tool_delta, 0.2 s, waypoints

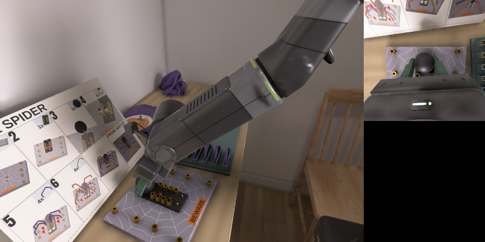R -108 415 410, -36 92 15, 37 0 93, 50. Base. Camera 459, -1 48 88, 100 2 0

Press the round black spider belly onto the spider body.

R494500511500498500487 B500500500
